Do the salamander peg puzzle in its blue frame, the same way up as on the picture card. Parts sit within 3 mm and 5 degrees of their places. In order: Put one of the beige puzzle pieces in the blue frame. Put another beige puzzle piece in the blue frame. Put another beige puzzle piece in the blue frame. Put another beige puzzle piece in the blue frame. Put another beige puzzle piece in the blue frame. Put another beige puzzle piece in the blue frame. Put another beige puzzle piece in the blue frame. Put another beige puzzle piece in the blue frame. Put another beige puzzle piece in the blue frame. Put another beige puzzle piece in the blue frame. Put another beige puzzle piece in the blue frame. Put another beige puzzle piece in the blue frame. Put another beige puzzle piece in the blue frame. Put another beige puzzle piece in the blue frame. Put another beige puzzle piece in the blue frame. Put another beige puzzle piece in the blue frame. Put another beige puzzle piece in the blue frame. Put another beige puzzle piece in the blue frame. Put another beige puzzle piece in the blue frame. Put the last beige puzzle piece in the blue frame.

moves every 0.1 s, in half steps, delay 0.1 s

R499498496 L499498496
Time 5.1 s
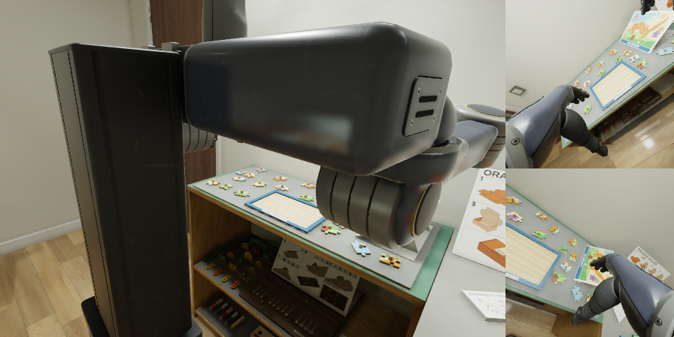C519 R558559436500600500574500567096t515488623i521606624m504606625r487607622l472604602e590523360 L476554465500600500426500433096t515512623i521394624m504394625r487393622l472396602e411565440

B501502501
B503507503
R500500500 B506514507
B509521510
L497502505 B513528513
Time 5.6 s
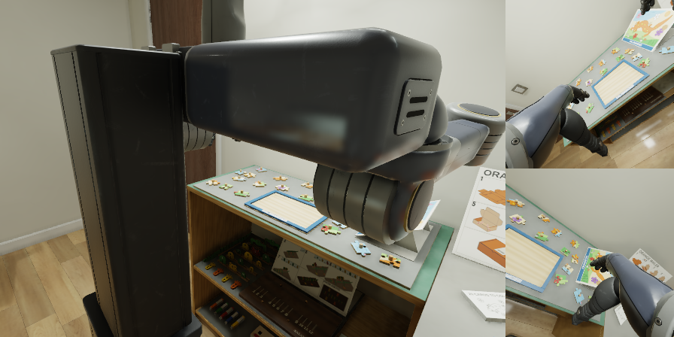C519 R557559439500600500574500568096t515488623i521606624m504606625r487607622l472604602e588523364 L474554466499600500426500432096t515512623i521394624m504394625r487393622l472396602e409565442

B515535516
B517540520
B519545522
B522550524
B523554525
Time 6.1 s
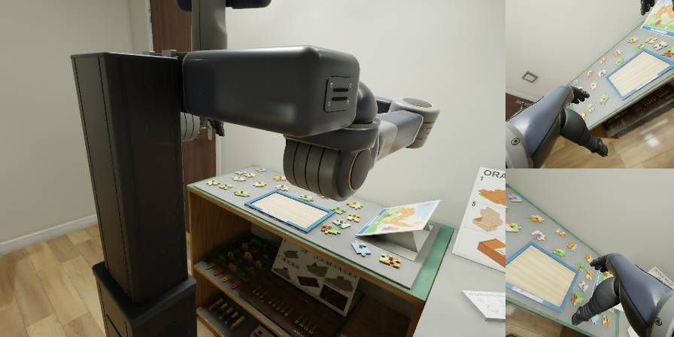C519 R540559469500600500568500573096t515488623i521606624m504606625r487607622l472604602e579523392 L456554490500600500432499427096t515512623i521394624m504394625r487393622l472396602e395565458

B524557527
B525560529
B526562530
B526563530
B526562529
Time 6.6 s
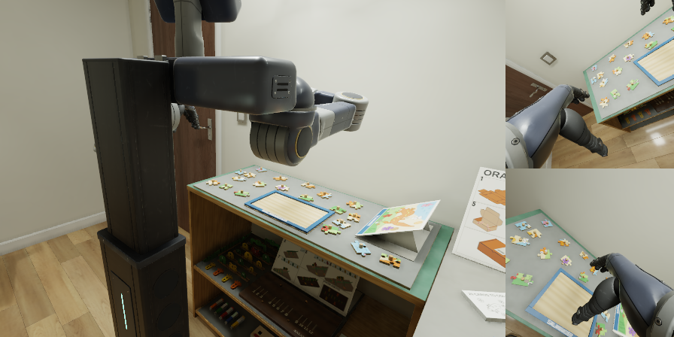C519 R516559504500600500561500579096t515488623i521606624m504606625r487607622l472604602e561523435 L430554517500600499439499421096t515512623i521394624m504394625r487393622l472396602e371565481

B526561529
B526560529
B525558528
B523555526
B521551524
